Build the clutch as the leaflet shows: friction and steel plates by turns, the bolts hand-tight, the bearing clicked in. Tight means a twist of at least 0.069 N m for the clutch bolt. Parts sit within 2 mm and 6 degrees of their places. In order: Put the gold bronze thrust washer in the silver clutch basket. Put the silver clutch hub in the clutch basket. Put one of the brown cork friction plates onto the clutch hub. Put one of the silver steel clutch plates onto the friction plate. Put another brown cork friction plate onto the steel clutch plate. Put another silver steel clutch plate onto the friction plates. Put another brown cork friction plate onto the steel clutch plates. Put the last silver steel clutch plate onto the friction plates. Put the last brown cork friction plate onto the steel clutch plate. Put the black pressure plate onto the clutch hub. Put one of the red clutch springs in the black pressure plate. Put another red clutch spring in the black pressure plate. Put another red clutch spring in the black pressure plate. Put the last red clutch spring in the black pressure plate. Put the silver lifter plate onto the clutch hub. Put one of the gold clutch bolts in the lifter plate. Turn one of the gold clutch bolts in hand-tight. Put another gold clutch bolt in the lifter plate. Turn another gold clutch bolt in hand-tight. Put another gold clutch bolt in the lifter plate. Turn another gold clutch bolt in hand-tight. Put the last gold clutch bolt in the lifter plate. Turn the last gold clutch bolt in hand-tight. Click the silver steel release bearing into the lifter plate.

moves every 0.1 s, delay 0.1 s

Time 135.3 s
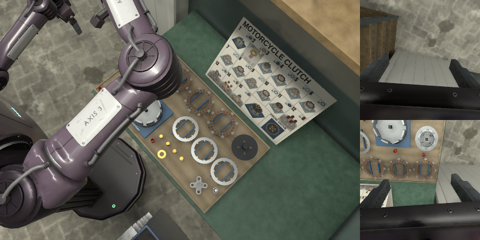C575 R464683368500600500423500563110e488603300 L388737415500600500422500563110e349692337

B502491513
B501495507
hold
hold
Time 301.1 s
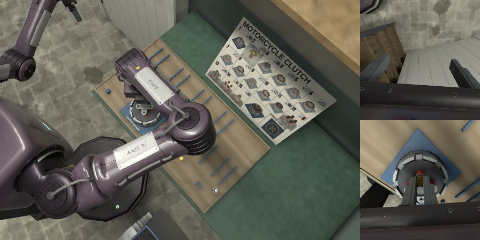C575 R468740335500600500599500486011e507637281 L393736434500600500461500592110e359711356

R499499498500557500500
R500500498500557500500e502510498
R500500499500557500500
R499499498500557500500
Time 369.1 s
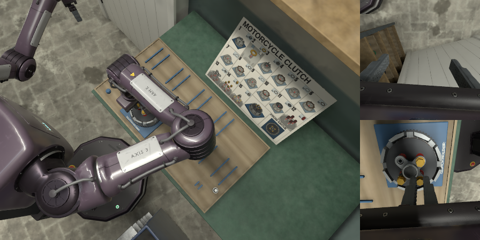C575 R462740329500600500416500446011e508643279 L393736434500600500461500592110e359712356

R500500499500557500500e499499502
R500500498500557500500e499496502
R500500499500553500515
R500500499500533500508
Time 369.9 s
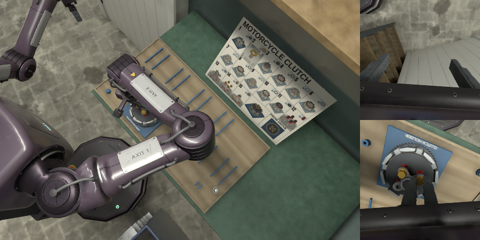C575 R462740329500600500407500536011e509645279 L393736434500600500461500592110e359712356

hold
hold
hold
R499499498
hold
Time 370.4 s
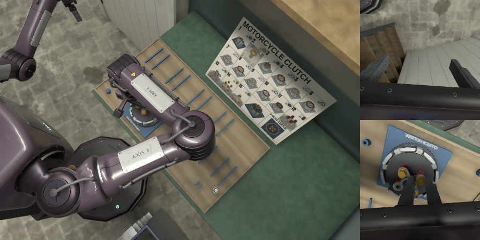C575 R462740329500600500407500536019e509645279 L393736434500600500461500592110e359712356

hold
hold
R500499499500476500500e499493502
R500499499500452500500
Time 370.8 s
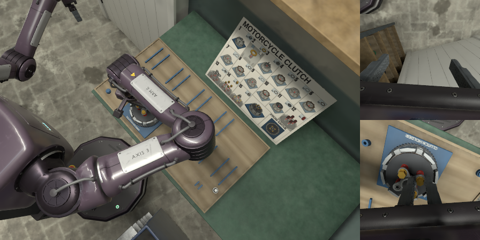C575 R462740329500600500402500522019e508644279 L393736434500600500461500592110e359712356

R499500499500444500500
R499500499500443500500e497489505
R500499499500443500500
R500499499500443500500
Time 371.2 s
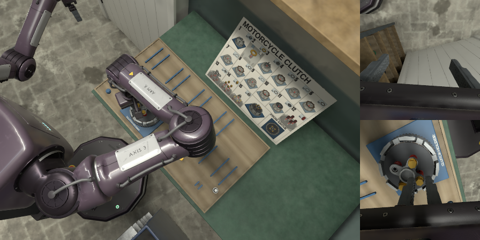C575 R462740329500600500420500440019e507639281 L393736434500600500461500592110e359711356

R500500499500443500500e496489505
R500499498500443500500
R499499499501443500500
R500499499501443500500e495488504
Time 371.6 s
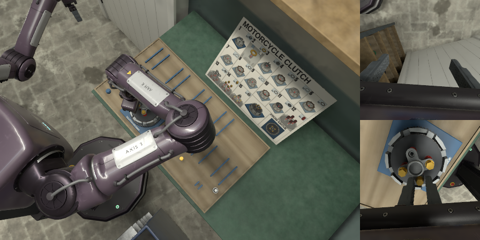C575 R462740329500600500495500400019e506635282 L393736434500600500461500592110e359711356

R500499499500443500500
R500499499500443500500
R500500499500443500500e494489506
R500500498500443500500
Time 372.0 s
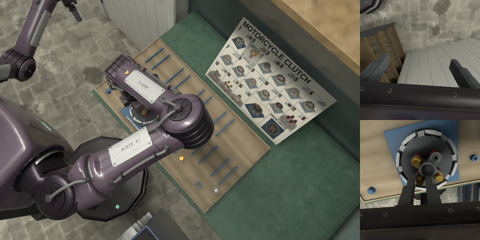C575 R462740329500600500565500424019e504630283 L393736434500600500461500592110e359711356

R500499499501443500500e492486505
R500499499501444500500
R500499499500444500500e498498502
R499499498500443500500e500502501
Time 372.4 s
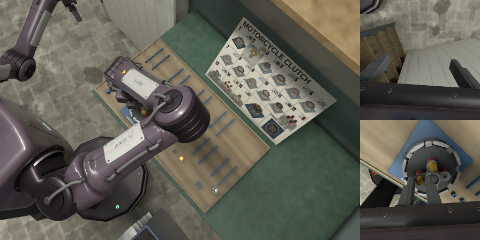C575 R462740329500600500599500512019e501624285 L393736434500600500461500592110e359711356

R500500498500443500500e502504500
R500500499500443500500
R500499499500443500500e501503500
R500499499500443500500
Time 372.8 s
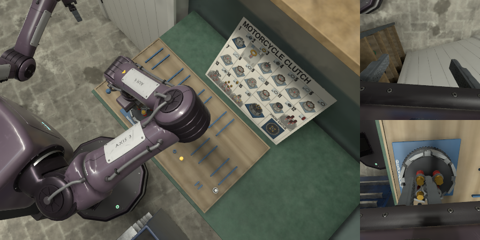C575 R462740329500600500554500584019e502625285 L393736434500600500461500592110e359711356

R500500498500443500500e500501500
R500499499500447500481
R499499498500467500500
hold
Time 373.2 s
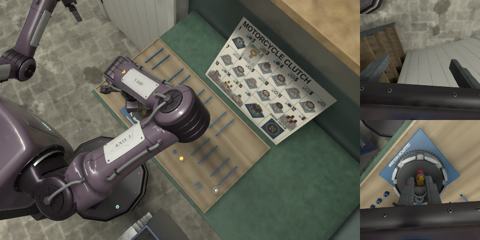C575 R462740329500600500489500599019e501624285 L393736434500600500461500592110e359711356

R500500499
hold
hold
R500500499500504500500
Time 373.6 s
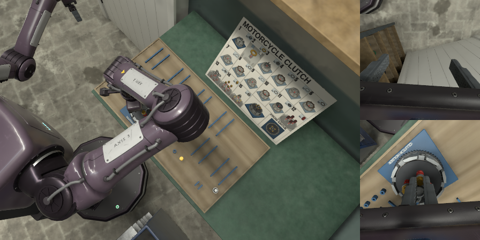C575 R462740329500600500485500599011e501624286 L393736434500600500461500592110e359711356

R500500499500524500500
R500500499501546500500
R500500498501555500500
R500500498500557500500
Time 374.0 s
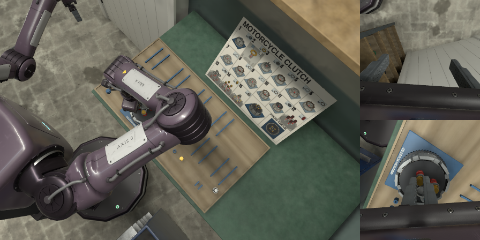C575 R462740329500600500541500591011e503628284 L393736434500600500461500592110e359711356

R500500498500557500500
R500500498500557500500
R500500498500557500500e504513498
R500500498500557500500
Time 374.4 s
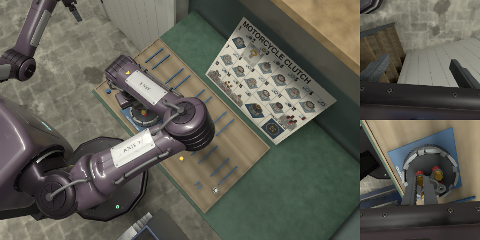C575 R462740329500600500596500527011e506634282 L393736434500600500461500592110e359711356

R500500498500557500500
R500500498500556500500e502510498
R500500498500557500500
R500500498500557500500
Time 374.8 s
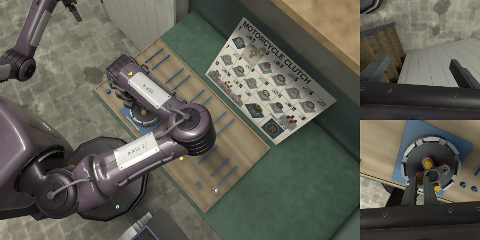C575 R462740329500600500588500453011e507638281 L393736434500600500461500592110e359711356

R499500499500557500500e503510498
R499500499500557500500
R499500499500557500500
R499500499500557501500e500502500
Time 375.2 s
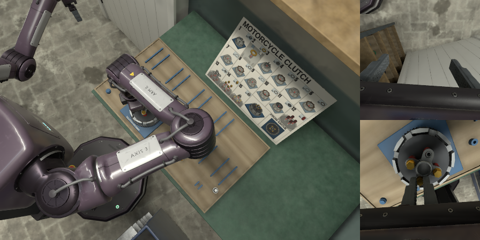C575 R462740329501600500520500402011e508643279 L393736434500600500461500592110e359711356

R499500499500557501500e499495502
R499500499500557500500
R499500499500557500500e500503500
R500500499500557500500e499497502
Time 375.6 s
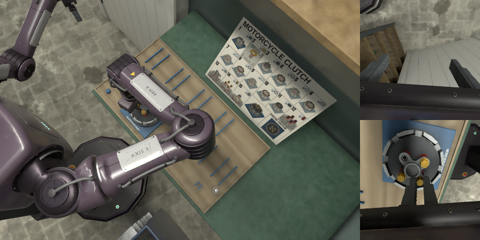C575 R462740329500600500430500429011e508644279 L393736434500600500461500592110e359711355

R500500499500557500500
R500500499500557500500e500501500 Le502498501
R500500499501557500500e499497501
R500500499501553500514
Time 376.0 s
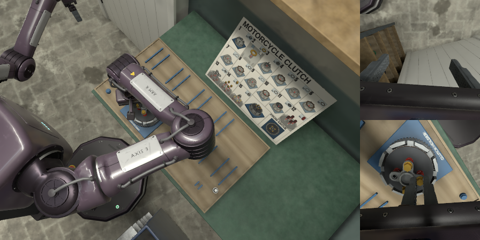C575 R462740329500600500400500497011e508643279 L393736434500600500461500592110e359710355

R500500499500533500508
hold
hold
hold
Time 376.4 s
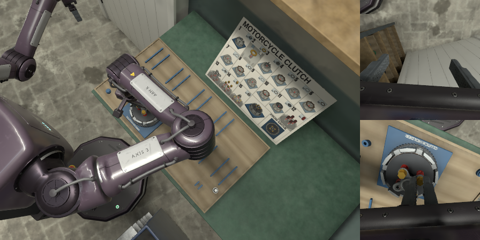C575 R462740329500600500407500536018e508644279 L393736434500600500461500592110e359711356

hold
hold
hold
R500499499500477500500e499494502
R500499499500454500500
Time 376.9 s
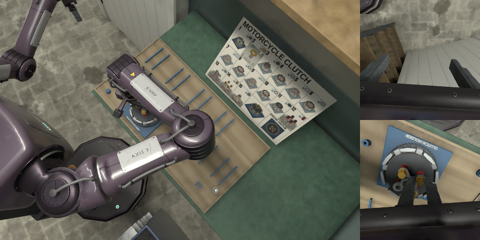C575 R462740329500600500407500536019e508644279 L393736434500600500461500592110e359711356

R499499499500446500500
R499500499500445500500e498490503
R500499499500445500500
R500499499500446500500e497489504
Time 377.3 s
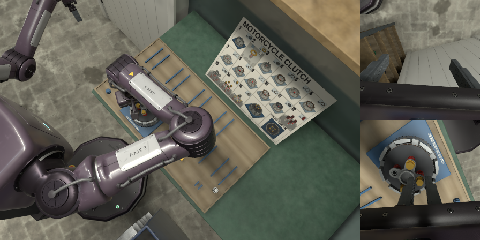C575 R462740329500600500412500452019e507639280 L393736434500600500461500592110e359712356

R499499499500446500500
R500499499500445500500
R500500498500445500500e496489504
R500499499500446500500
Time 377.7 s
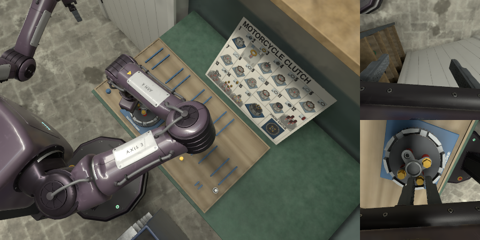C575 R462740329500600500467500406019e506636282 L393736434500600500461500592110e359711356

R500499499500445500500
R500499499501445500500e494488504
R500499499501446500500
R500499499500446500500
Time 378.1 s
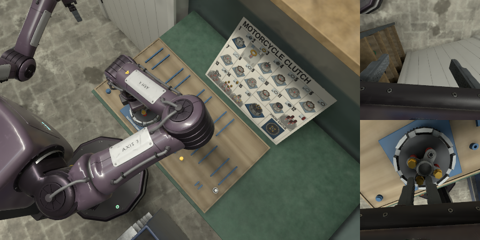C575 R462740329500600500548500412019e504630283 L393736434500600500461500592110e359711356

R499500498500445500500e492488507
R500500499500445500500
R500499499500446500500e498497502
R500499499500446500500
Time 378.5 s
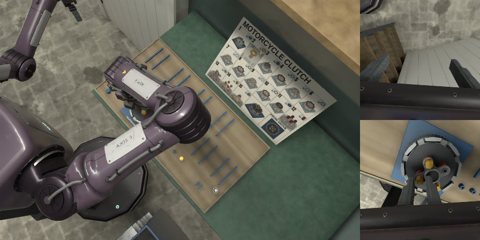C575 R462740329500600500597500477019e501625285 L393736434500600500461500592110e359711356

R500500498500445500500e502503499
R500499498500449500481
R500499498500469500500
R500499499500489500500
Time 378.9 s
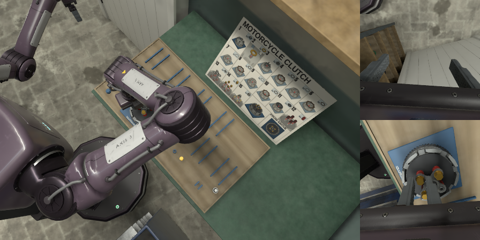C575 R462740329500600500584500555019e501625285 L393736434500600500461500592110e359711356

hold
hold
hold
R499500499501504500500
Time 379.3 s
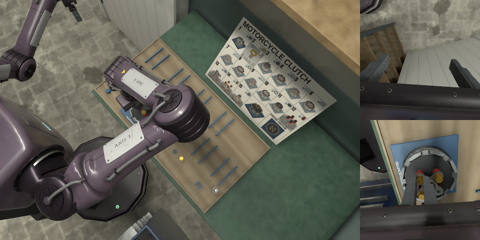C575 R462740329500600500578500563011e501624286 L393736434500600500461500592110e359711356

R499500499501523500500
R500500499500544500500
R500500499500553500500
R500500499500555500500
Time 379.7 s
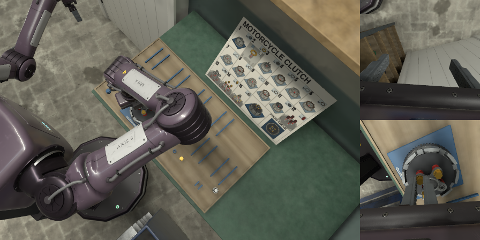C575 R462740329500600500597500523011e503629284 L393736434500600500461500592110e359711356

R500500499500555500500e506511496
R500500499500554500500
R500500499500555500500
R500500499500555500500
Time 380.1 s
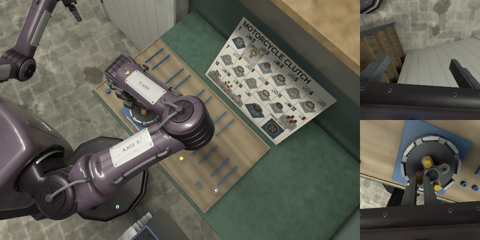C575 R462740329500600500588500452011e505632283 L393736434500600500461500592110e359711356

R500500499500555500500e503510498
R500500499500555500500
R500500499500554500500
R500500499500554500500e502510498
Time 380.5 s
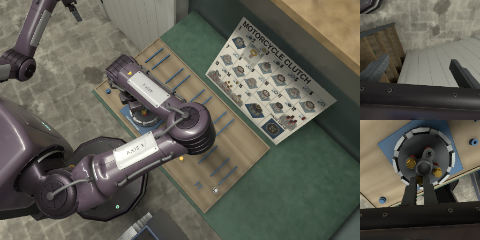C575 R462740329500600500522500402011e507638281 L393736434500600500461500592110e359711356

R500500498500555500500
R500500498500555500500
R500500498500554500500e501509499
R500500498500554500500
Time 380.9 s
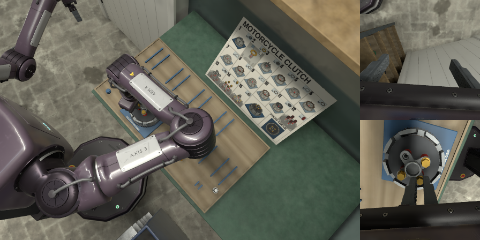C575 R462740329500600500434500425011e508643279 L393736434500600500461500592110e359711356

R500500498500555500500e498499503
R500500498500555500500
R500500498500555500500e500504500
R500500498500551500500
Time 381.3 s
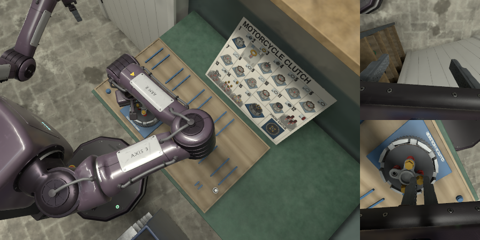C575 R462740329500600500401500488011e508644279 L393736434500600500461500592110e359711356

R500500498500532501500
R500500499500512500500
hold
hold
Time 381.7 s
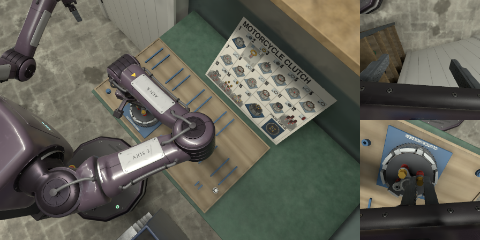C575 R462740329500600500407500536012e509646279 L393736434500600500461500592110e359711356

R500500499500500500514
R500500499500500500507
hold
hold
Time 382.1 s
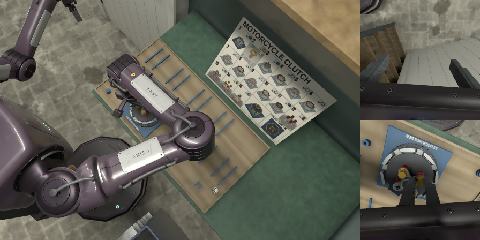C575 R462740329500600500407500536023e509646279 L393736434500600500461500592110e359711356

hold
hold
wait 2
R500498499
R502491496500497500500
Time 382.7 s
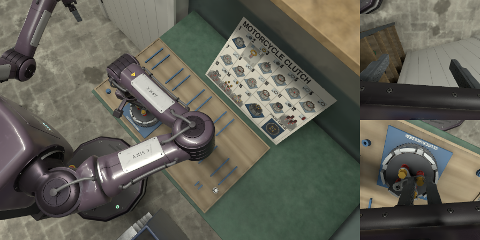C575 R462740329500600500407500536019e509646279 L393736434500600500461500592110e359711356

R506485492500492500500e503482491
R516487480500477500500e507476478
R526493469500462500504e511483463
R531501462500454500500e513492452
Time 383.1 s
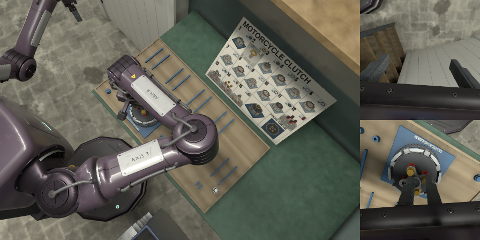C575 R467735323500600500401500511019e512638268 L393736434500600500461500592110e359711356

R533507460500452500500e509499451
R533509462500453500500e505502451
R532510463500453500500e502504449
R530511464500453499500e499507450
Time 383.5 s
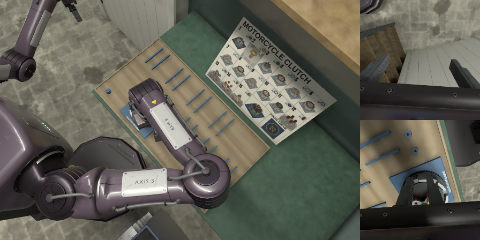C575 R480738308500600500413500451023e514638251 L393736433500600500461500592110e359711356

R529512464500454499500e495509455
R529513464499455499500e492511457
R529514466500457499500e490515459
R526514469500461500500e489517462
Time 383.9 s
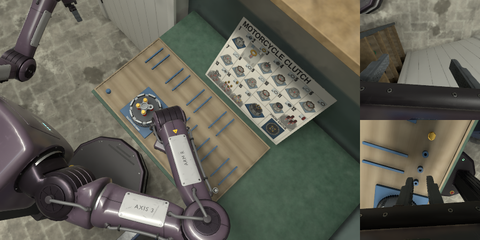C575 R493743292500600500465500406023e512642229 L393736433500600500461500592110e359712356

R522513472500466500500e488513470
R516511480500475499500e491511481 Le501501502
R509508489500485499500
R504505494499492499500
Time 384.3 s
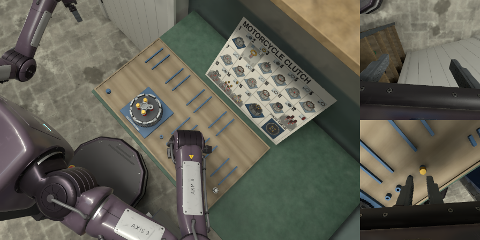C575 R503750280500600500517500401023e506649213 L393736433499600500461499592110e359711356

hold
hold
hold
hold
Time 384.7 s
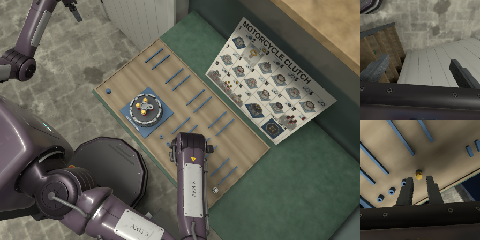C575 R504751279500600500521500402023e506649213 L393736434499600500461500592110e359711356

hold
hold
R498499501
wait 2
R499500499
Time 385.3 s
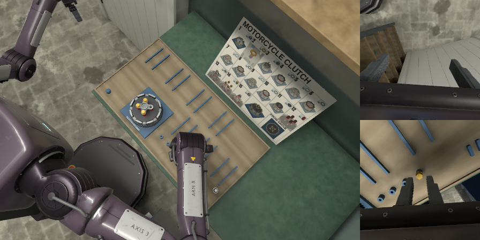C575 R504751280500600500521500402023e506649214 L393736434499600500461500592110e359711356

R498506500
R498511500
R498512500
R499511500
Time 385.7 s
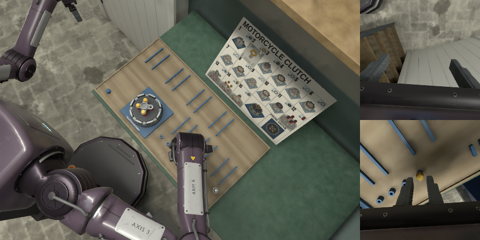C575 R504754280500600500521500402023e507649216 L393736433499600500461500592110e359711356

R499509499
R499505499501500500500
hold
R499500500
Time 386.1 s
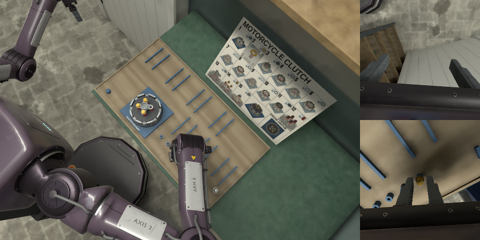C575 R504758280500600500521500402023e507649216 L393736434499600500461500592110e359711356

hold
R499499500500500500477
hold
hold
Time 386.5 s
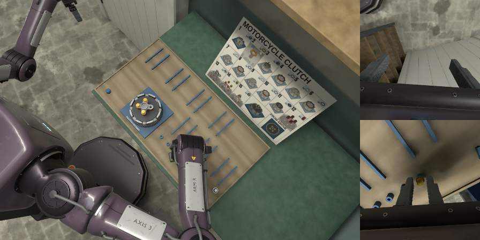C575 R504758280500600500521500402023e507649217 L393736434499600500461500592110e359711356

hold
hold
hold
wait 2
R499492499
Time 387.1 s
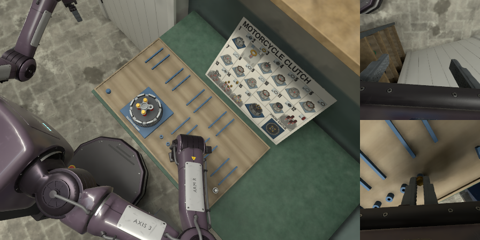C575 R504758280500600500521500402011e507649217 L393736434499600500461500592110e359711356

R498484500500498500500
R495480506500488500500
R491480512500477500500
R486482520500464500500
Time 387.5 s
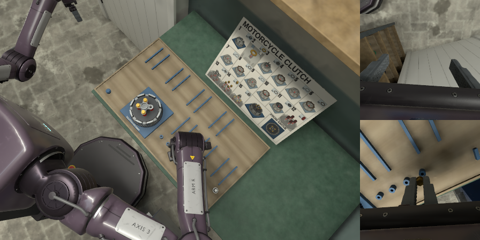C575 R502750283500600501539501408011e507648216 L393736433499600500461499592110e359711356

R483485525499454500500
R482487527500450499500
R481488527500449500500
R481488527500449500500
